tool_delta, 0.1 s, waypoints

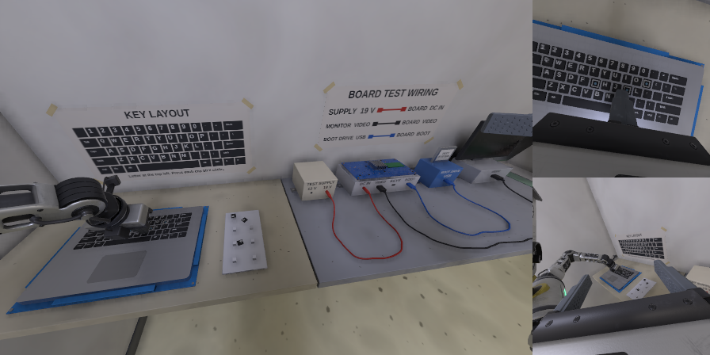R 220 54 135, -87 7 49, 50 11 86, 110. L -345 403 326, -6 91 41, 99 0 14, 0. Base. Camera 436, 0 57 82, 100 0 0

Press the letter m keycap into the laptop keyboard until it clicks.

R501501500 L503510490500499501500 B500500500
